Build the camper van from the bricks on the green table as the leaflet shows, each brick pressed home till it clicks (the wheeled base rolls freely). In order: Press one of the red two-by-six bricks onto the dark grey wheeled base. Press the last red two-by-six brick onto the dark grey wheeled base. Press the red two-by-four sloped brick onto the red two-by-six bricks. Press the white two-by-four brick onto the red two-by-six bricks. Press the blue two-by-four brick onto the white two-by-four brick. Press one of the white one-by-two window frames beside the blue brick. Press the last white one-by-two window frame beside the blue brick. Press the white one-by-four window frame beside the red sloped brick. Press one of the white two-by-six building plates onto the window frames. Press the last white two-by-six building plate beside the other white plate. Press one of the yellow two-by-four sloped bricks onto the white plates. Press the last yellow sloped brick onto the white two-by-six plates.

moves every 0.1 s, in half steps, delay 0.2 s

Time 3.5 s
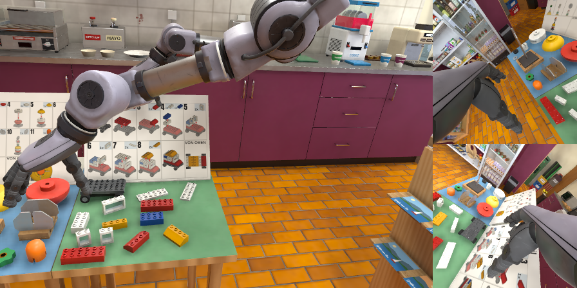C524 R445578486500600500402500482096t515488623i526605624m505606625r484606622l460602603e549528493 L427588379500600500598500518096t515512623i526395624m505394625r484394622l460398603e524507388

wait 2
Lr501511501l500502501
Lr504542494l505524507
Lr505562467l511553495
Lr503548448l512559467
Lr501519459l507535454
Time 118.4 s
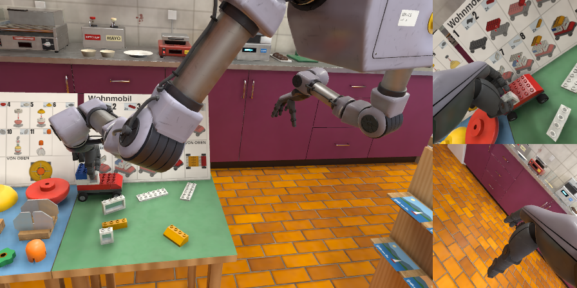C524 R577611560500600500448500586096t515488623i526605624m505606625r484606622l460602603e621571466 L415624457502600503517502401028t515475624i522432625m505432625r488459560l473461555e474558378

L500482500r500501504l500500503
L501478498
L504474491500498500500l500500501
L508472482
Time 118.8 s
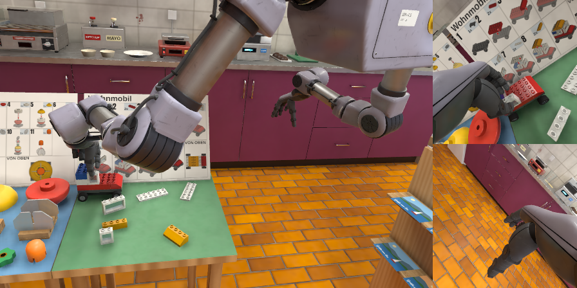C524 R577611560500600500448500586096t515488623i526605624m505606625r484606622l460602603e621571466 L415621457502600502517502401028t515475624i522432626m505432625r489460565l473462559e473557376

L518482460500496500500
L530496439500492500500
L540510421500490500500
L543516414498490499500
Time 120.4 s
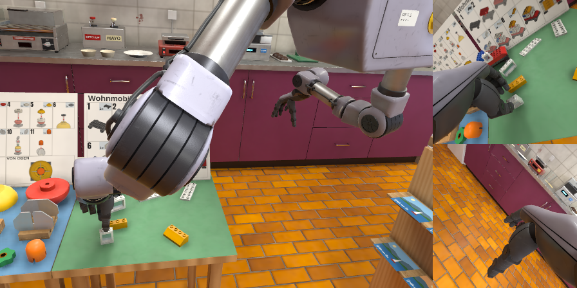C524 R577611560500600500448500586096t515488623i526605624m505606625r484606622l460602603e621571466 L438631410500600501536501407028t515475624i522432625m505432625r489460566l473462559e485537332

hold
L500514500500498500500
L501530498498498499500t500499501i500502500m500501501
L503532499t500496501i499506500m500504501
L500526500t500495500m500505500
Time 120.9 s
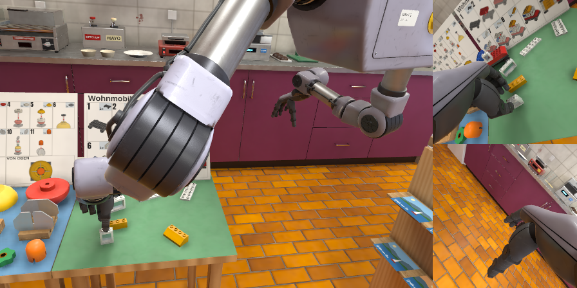C524 R577611560500600500448500586096t515488623i526605624m505606625r484606622l460602603e621571466 L438633410500600500536500407028t515475624i522432626m505432625r489460566l473462559e487540334

L498516499t500493500i499506500m500506500
Lt500494500i499506500m500506500
Lt500495500i499506500m500506500
Lt500498499i500502499m500501499
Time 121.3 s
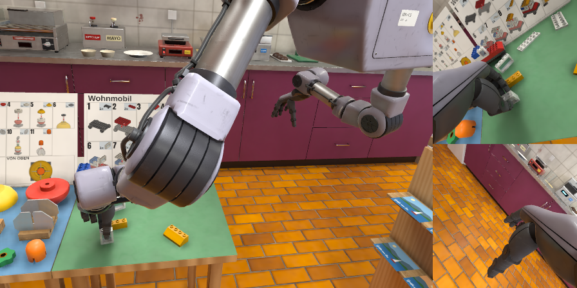C524 R577611560500600500448500586096t515488623i526605624m505606625r484606622l460602603e621571466 L438638410500600500536500407015t515469625i522439626m505439626r489460566l473462559e489543336

Lt502484494i499507497m500507496r500500499l500500499
Lt504469487i499514494m500513493r500500497l500500497
Lt505461480i498520491m500518490
Lt505463481r500500497l500500498
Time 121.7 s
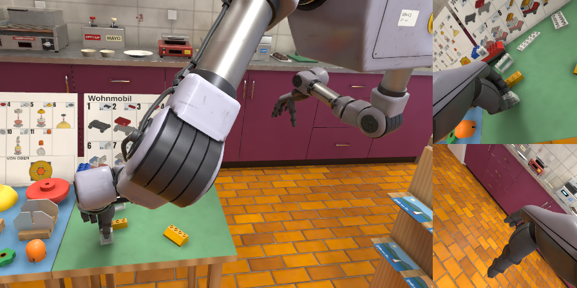C524 R577611560500600500448500586096t515488623i526605624m505606625r484606622l460602603e621571466 L438638410500600500536500407011t515467624i522441625m505441625r489460565l473462559e489543336

Lr500500497l500500498
Lt506464482l500500498
L500496500i498521491r500500497l500500498
L498480504
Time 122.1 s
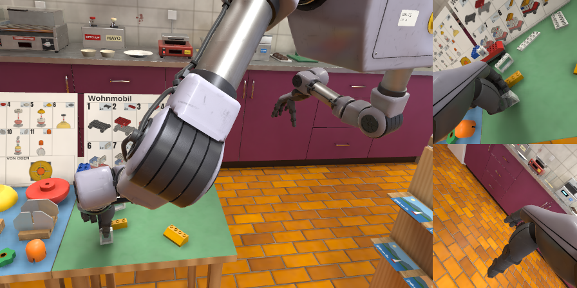C524 R577611560500600500448500586096t515488623i526605624m505606625r484606622l460602603e621571466 L438638410500600500536500407009t514465624i521441625m505441625r489460561l473462555e489543336

L496462509r500499497l500499498
L488448527502504501500
L480444548502506501500
L472442571500508500500r500499499l500499498
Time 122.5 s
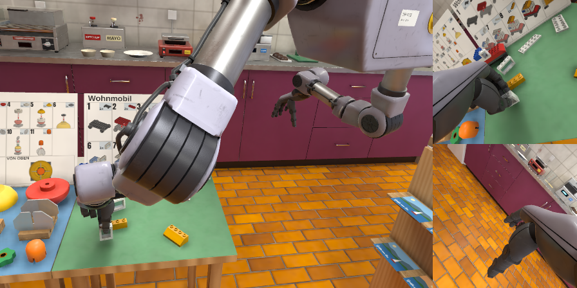C524 R577611560500600500448500586096t515488623i526605624m505606625r484606622l460602603e621571466 L438632412500600500536500407010t514465624i521441625m505441625r488459557l473462553e485538334

L467444584500508500500
L462450595500508500500
L462456599500508500500
L464460600500508500500
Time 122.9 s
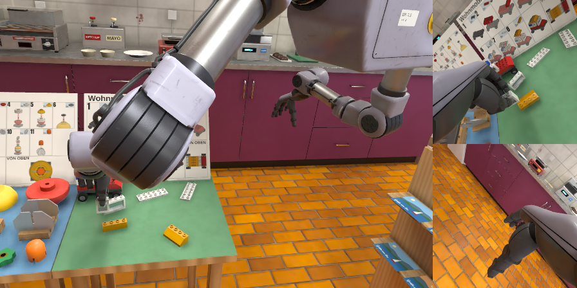C524 R577611560500600500448500586096t515488623i526605624m505606625r484606622l460602603e621571465 L431620427500600500531500405009t514465624i521441625m505441625r488458556l472461551e477541342

L461462596500508500500
L459470596500508500500
L461478596500508500500
L467490588500508500500
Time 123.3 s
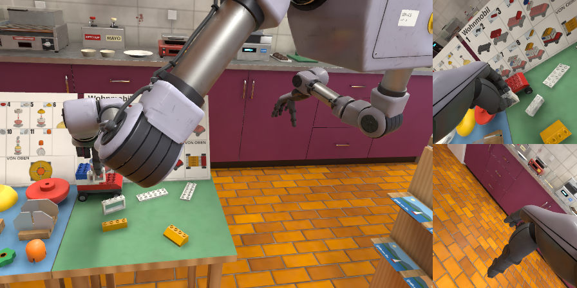C524 R577611560500600500448500586096t515488623i526605624m505606625r484606622l460602603e621571465 L423611449500600500525500403009t514465624i521441625m505441625r488458556l472461551e474553363

L471500575500506500500
L481512551499504502500
L489518530
L497514512502502501500
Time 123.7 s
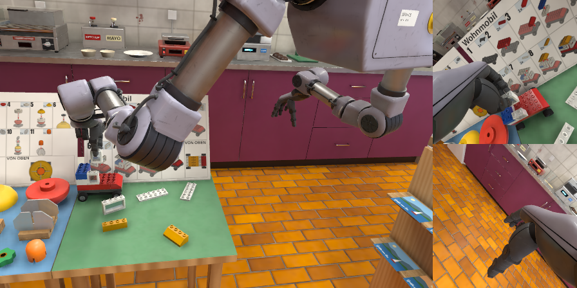C524 R577611560500600500448500586096t515488623i526605624m505606625r484606622l460602603e621571465 L415610466501600500520500402009t514465624i521441625m505441625r488458556l472461551e473559385

hold
L498500499
hold
hold
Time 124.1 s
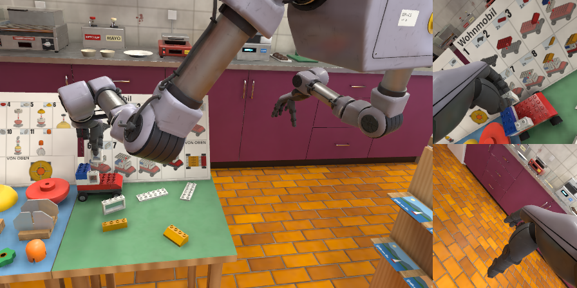C524 R577611560500600500448500586096t515488623i526605624m505606625r484606622l460602603e621571466 L415612469500600501518500402009t514465624i521441625m505441625r488458556l472461551e474560387

Lt507464482r500499499l500499500
hold
hold
L499504497502498501500
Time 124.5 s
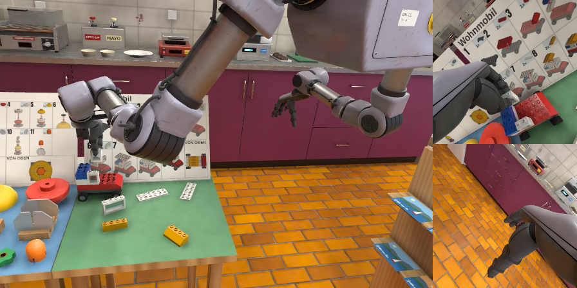C524 R577611560500600500448500586096t515488623i526605624m505606625r484606622l460602603e621571466 L415612469500600501518501402010t515465624i521441625m505441625r488457555l472460551e474560387

L497508497503496499500
L497518497505498498500
L499524497
L501528498503500499500
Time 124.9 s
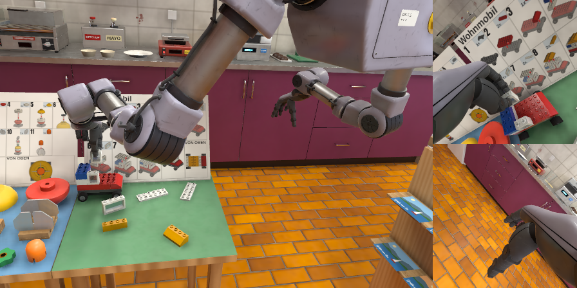C524 R577611560500600500448500586096t515488623i526605624m505606625r484606622l460602603e621571466 L414614469501600503520503402010t515465624i521441625m505441625r488457555l472460551e474560387

L500528500
L497526501
L497524501
L498518499
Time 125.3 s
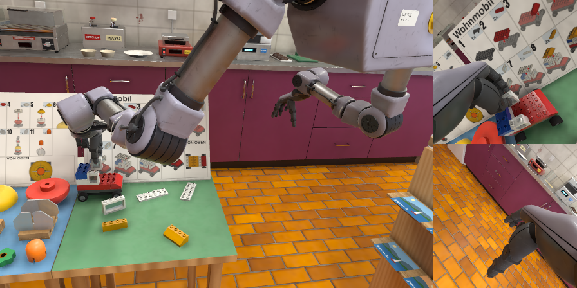C524 R577611560500600500448500586096t515488623i526605624m505606625r484606622l460602603e621571466 L414620469501600504520504402010t515465624i521441625m505441625r488457555l472460551e475560388

L496510498
L496506498
L496502500
L497502501
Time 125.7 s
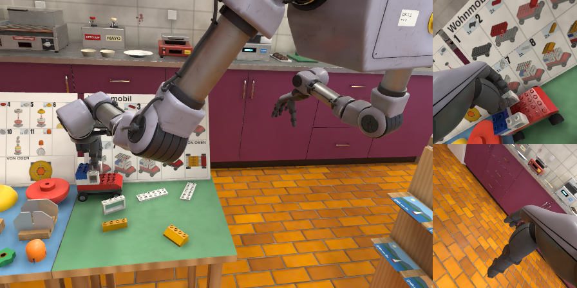C524 R577611560500600500448500586096t515488623i526605624m505606625r484606622l460602603e621571466 L413623468501600504520504402010t515465624i521441625m505441625r488457555l472460551e475560390

L500504500
L501504498
L501504498
L499504497
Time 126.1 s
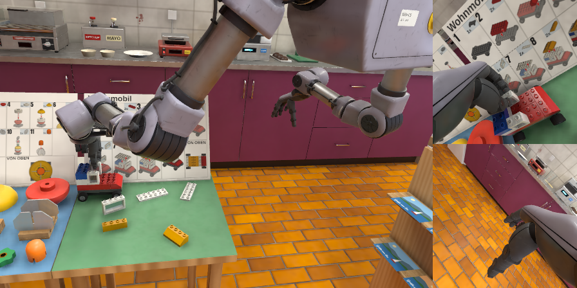C524 R577611560500600500448500586096t515488623i526605624m505606625r484606622l460602603e621571466 L413624468501600504520504402010t515465624i521441625m505441625r488457555l472460551e475560390

L501502498
L502500496
L501500498
L498500504
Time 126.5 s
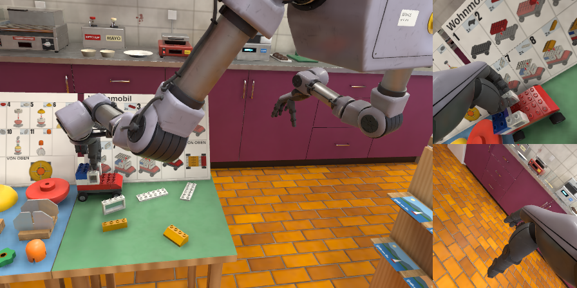C524 R577611560500600500448500586096t515488623i526605624m505606625r484606622l460602603e621571466 L413624468501600504520504402010t515465624i521441625m505441625r488457555l472460551e475560390

L499500508
hold
hold
L500500496
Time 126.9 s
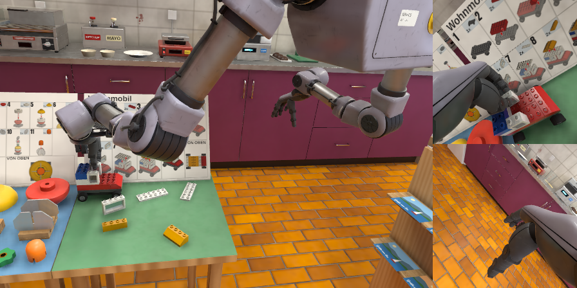C524 R577611560500600500448500586096t515488623i526605624m505606625r484606622l460602603e621571466 L413624469501600504520504402010t515465624i521441625m505441625r488457555l472460551e475560391

L501500494
L502504495i498522490m500517491
L503506499
hold
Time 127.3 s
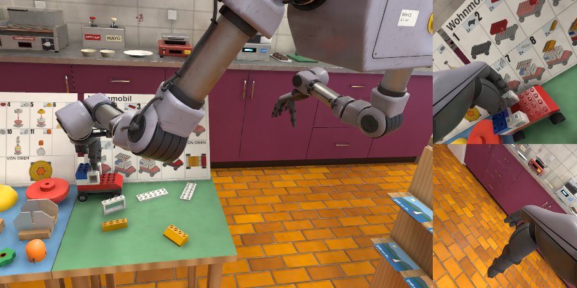C524 R577611560500600500448500586096t515488623i526605624m505606625r484606622l460602603e621571466 L413624468501600504520504402009t515465624i521441625m505441625r488457555l472460551e475560390

hold
hold
hold
hold
L501500498
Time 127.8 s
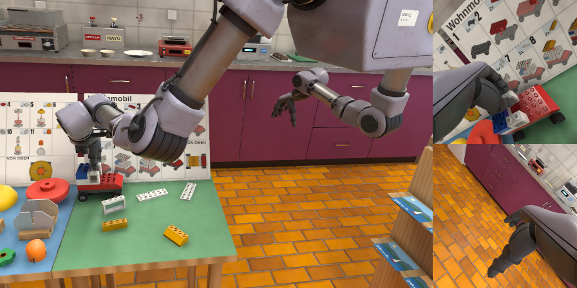C524 R577611560500600500448500586096t515488623i526605624m505606625r484606622l460602603e621571466 L413624468501600504520504402009t515465624i521441625m505441625r488457555l472460551e475561390

L501496498
L499496502500502500500
L498496504500504500500
hold
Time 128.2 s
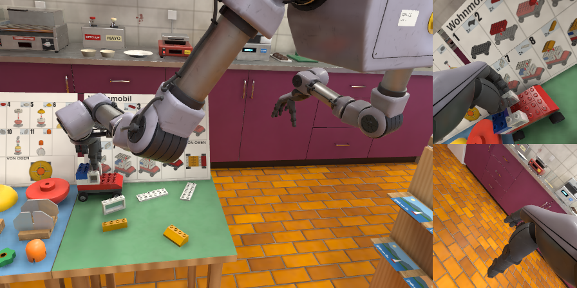C524 R577611560500600500448500586096t515488623i526605624m505606625r484606622l460602603e621571466 L413624468501600504519504402010t515465624i521441625m505441625r488457555l472460551e475560390

hold
L500504500
L500506500
L501504498
